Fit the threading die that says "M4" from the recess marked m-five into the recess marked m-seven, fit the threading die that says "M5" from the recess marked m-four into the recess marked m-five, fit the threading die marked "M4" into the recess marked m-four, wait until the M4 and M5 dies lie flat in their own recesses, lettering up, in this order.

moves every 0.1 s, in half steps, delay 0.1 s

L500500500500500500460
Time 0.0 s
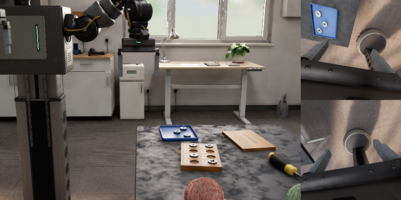C512 R378520501500600500400500496110e319440525 L489542540500600500400500496110e507443592

L507500493500500500460
L522504483500500500460
L542506465500500500460
L563510450500500500460
L578512437500500500466
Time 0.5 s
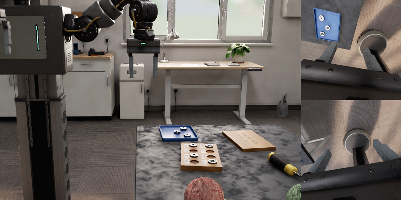C512 R378520501500600500400500496110e319440525 L496543533500600500400500496053e508444588

L587514431
L587514429
L587516429
L589516428
L589518428
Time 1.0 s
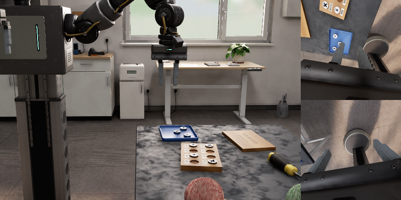C512 R378520501500600500400500496110e319440525 L518547516499600501400499496033e508450572

L581518433
L567518445
L548514459
L531512475
L514508488
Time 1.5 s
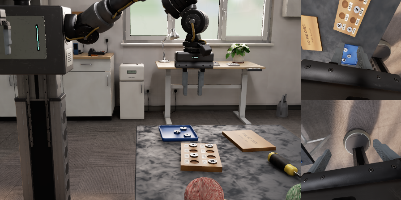C512 R378520501500600500400500496110e319440525 L533552503499600500400499496033e505457557

hold
hold
hold
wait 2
R500504500 L500502500
R498514501e500514500 L500514500e496512498
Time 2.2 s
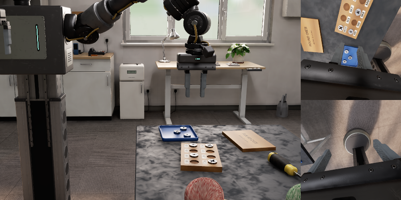C512 R378520501500600500400500496110e319440525 L533552502500600500400500496033e506458557

R498528501e500528500 L500528500e496526498
R500542500e500542500 L500542500e499540498
R502550499e499548496 L501550497e502548499
R500552500e499550496 L500554500e502550499
R498550501e499548498 L500552500e502548499
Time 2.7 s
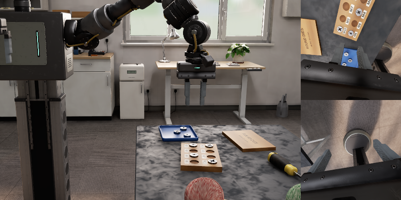C512 R378530501500600500400500496110e319450524 L534562502500600500400500496033e505468556

R498546501e500544500 L498544501e501544502
R498544501e500544500 L498542501e501544502
R500542500e500542500 L500540500e500542500
R500540500e501542502 L500540500e500542500
R500542500e500542500 L500542500e500542500
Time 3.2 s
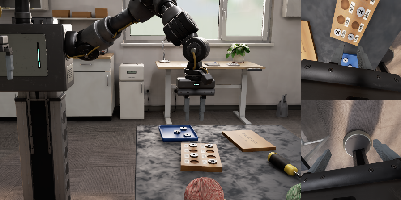C512 R378541501500600500400500496110e319461524 L534573502500600500400500496033e506479556

R500540500e500542500 L500540500e500542500
R498542501e500542500 L500542500e500542500
R498542501e500542500 L498540501e500542500
R500538500e499540503 L498538501e498540501
R500528500e500536507 L500528500e497536502
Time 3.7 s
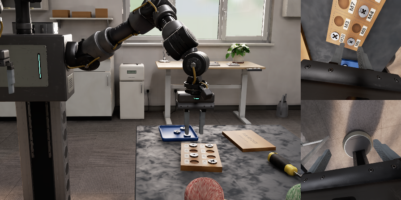C512 R378552501500600500400500496110e319471524 L534584502500600500400500496033e506489556

R500514500e500522507 L500516500
hold
hold
R498502501
hold
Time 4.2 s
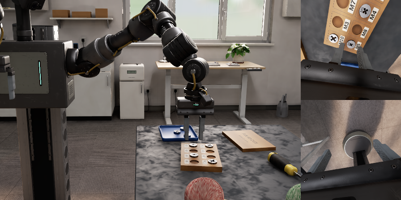C512 R378555501500600500400500496110e319474525 L534587502500600500400500496033e505492557

hold
L500514500
L500524500
L500526500
L499518498
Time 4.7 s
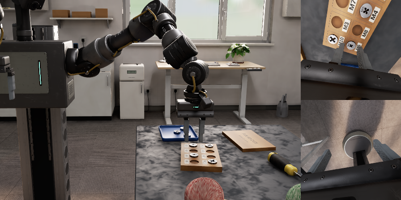C512 R378555501500600500400500496110e319474525 L534590502500600500400500496033e506494556

L499510498
L498504501
L500502500
hold
L500500500500500500479
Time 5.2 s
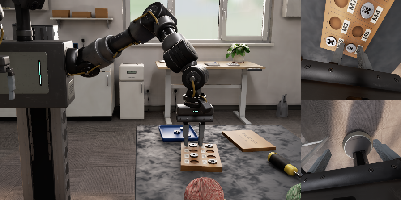C512 R378555501500600500400500496110e319474525 L534592502500600500400500496033e506495556

hold
hold
hold
hold
L498496501
L498490501
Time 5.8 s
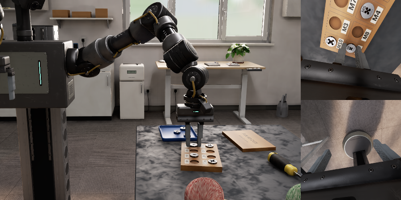C512 R378555501500600500400500496110e319474525 L534592502500600500400500496024e506495556

L500484500
L501480497
L506482487497500499500
L513488472494500499500
L523494451489500498500
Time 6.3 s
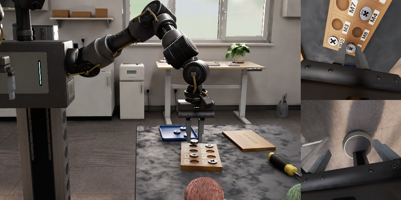C512 R378555501500600500400500496110e319474525 L535588500500600498400500496024e505494555

L533498433484500498500
L536498427483500499500
L536500427483500499500
L531504441484500498500
L523506459489500498500
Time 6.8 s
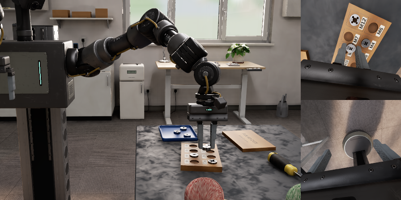C512 R378555501500600500400500496110e319474525 L543588483501599486400500496024e504502546

L512508478
L502508492497500499500
hold
hold
hold
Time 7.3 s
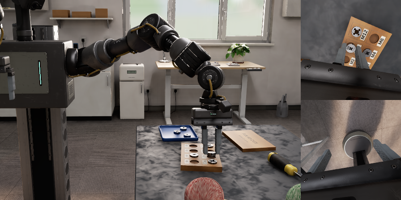C512 R378555501500600500400500496110e319474525 L544590480501599483400500496024e504505545

hold
L500500500
L501502502
L501504502
L501506502
hold
L498502501
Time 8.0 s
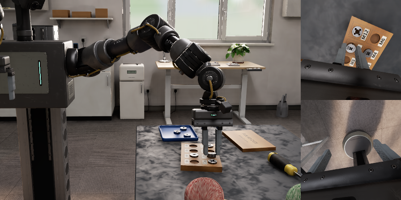C512 R378555501500600500400500496110e319474525 L544591480501599483400500496024e504505545

L498500504
L499502503506500501500
L499502503513500501500
L500504500518500502500
L499504498520500501500
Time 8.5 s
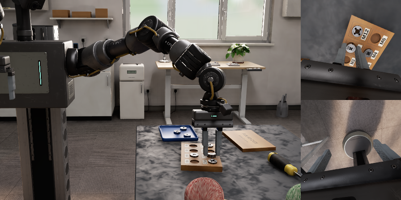C512 R378555501500600500400500496110e319474525 L544591481500599490400500496024e501508540

L500504500517500501500
L500504500514500500500
hold
L497500499
hold
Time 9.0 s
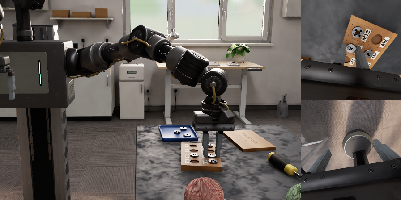C512 R378555501500600500400500496110e319474525 L544592481500600500400500496024e496513533

hold
L500500500
L500500500500500500514
L500500500500500500510
hold
hold
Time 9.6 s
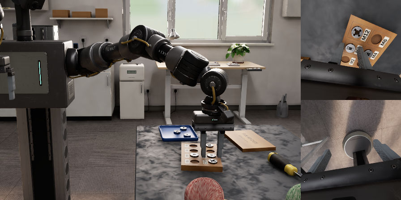C512 R378555501500600500400500496110e319474525 L544592480500600500400500496033e496513533

L500498500
L500494500
L500488500
L500482500
L493482500
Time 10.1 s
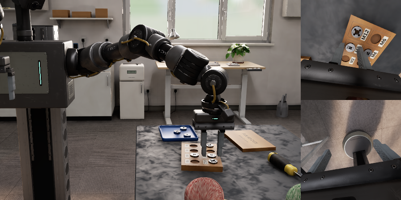C512 R378555501500600500400500496110e319474525 L544590480500600500400500496034e496512533

L479484501
L463490502
L452494503
L449498502
L456502502
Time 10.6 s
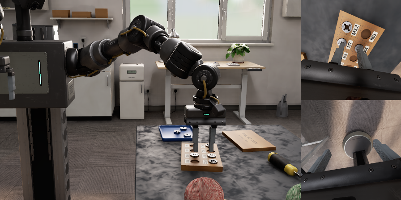C512 R378555501500600500400500496110e319474525 L535588481500600500400500496034e495504536

L471504500
L487504502
hold
hold
hold
L501504502
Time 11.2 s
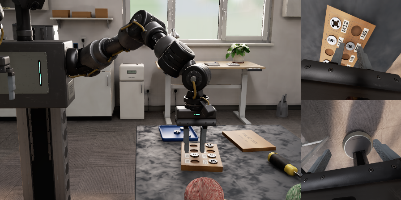C512 R378555501500600500400500496110e319474525 L532589481500600500400500496034e496502537

L503510501
L503514501
L501512502
L499510503
hold
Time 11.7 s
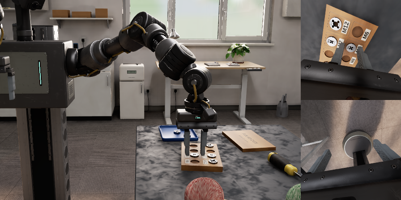C512 R378555501500600500400500496110e319474525 L532591482500600500400500496034e496503537

L500502500
hold
L499500498502500499479
hold
hold
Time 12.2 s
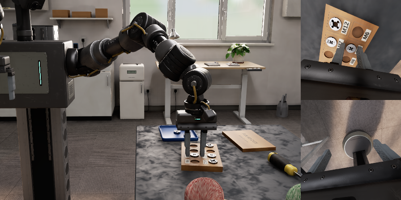C512 R378555501500600500400500496110e319474525 L532592481500600500400500496024e496504536

hold
L501496502
L501494502
L500488500
L498482501
L500480507497500499500
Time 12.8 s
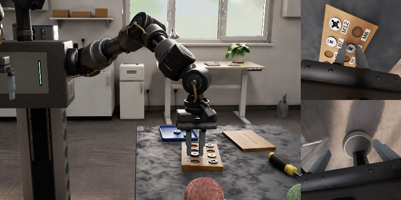C512 R378555501500600500400500496110e319474525 L532590481500600500400500496024e495503537

L500484519496500501500
L502488537491500501500
L504492557487500499500
L504496569484500498500
L505498573483500499500
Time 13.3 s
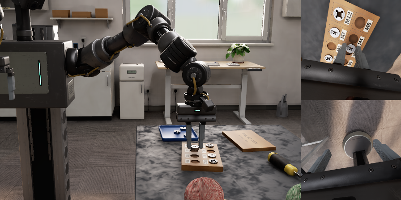C512 R378555501500600500400500496110e319474525 L533587490501600493400501496024e505495553

L503502563486500500500e546488599
L502506547488500500500e532496575
L500508529
L502510513
L499508503
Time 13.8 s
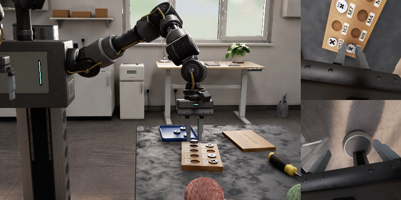C512 R378555501500600500400500496110e319474525 L534588502501599483400500496024e513494570

hold
hold
hold
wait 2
L500500500
L500502500497500499500
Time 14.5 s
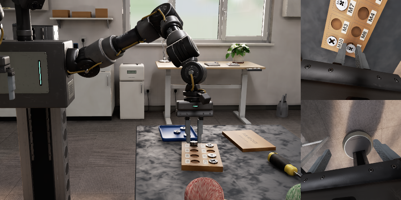C512 R378555501500600500400500496110e319474525 L534590502501599483400500496024e513495569

L500504500
L500506500
hold
L499502503
L501500504504500499500
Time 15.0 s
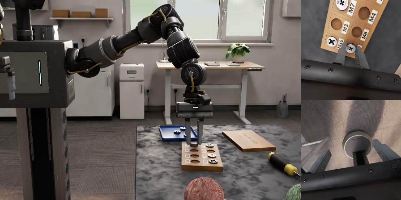C512 R378555501500600500400500496110e319474525 L534591502501598482400500496024e514496570

L501500504510500501500
L500502500516500502500
L499504498519500500500
L499504498519500500500
L499502498517500501500
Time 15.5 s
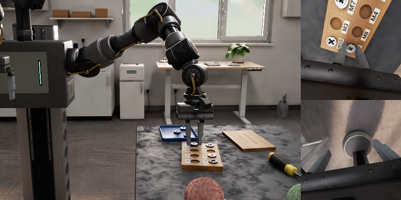C512 R378555501500600500400500496110e319474525 L534591503501600495400501496024e509495560

L498502501
L498502501504500499500
hold
hold
hold
L500500500501500502514
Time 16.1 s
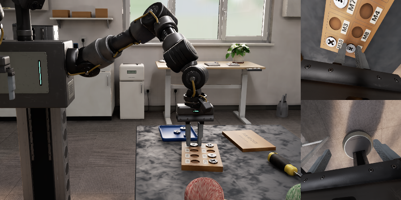C512 R378555501500600500400500496110e319474525 L534592502501600500400501496024e507495556

L500500500501500502510
L500500500500500500500
hold
hold
L500494500
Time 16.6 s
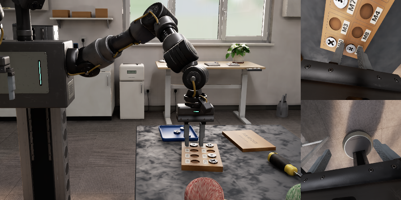C512 R378555501500600500400500496110e319474525 L534592502500600500400500496034e507495556

L500490500
L500486500
L500484500
L506484487
L513488472
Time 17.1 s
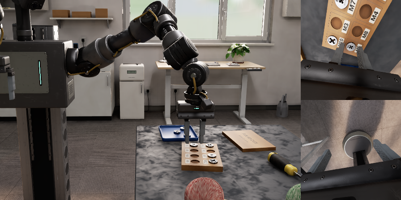C512 R378555501500600500400500496110e319474525 L535589502500600500400500496034e506494556

L525494450
L534496435
L537500425
L536502427
L528504441
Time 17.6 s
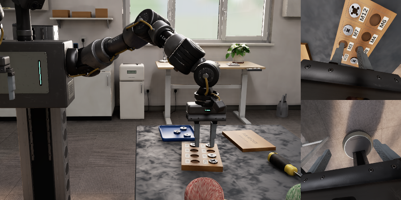C512 R378555501500600500400500496110e319474525 L542588486500600500400500496034e498505538

L521504460
L513502480
hold
hold
hold
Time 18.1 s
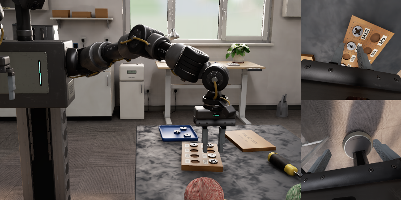C512 R378555501500600500400500496110e319474525 L545588481500600500400500496034e496512532

hold
L500506500
L498512501
L498514501
L498512501
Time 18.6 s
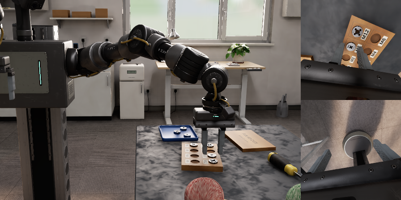C512 R378555501500600500400500496110e319474525 L545590481500600500400500496034e496513533

L500508500
L500506500
hold
hold
hold
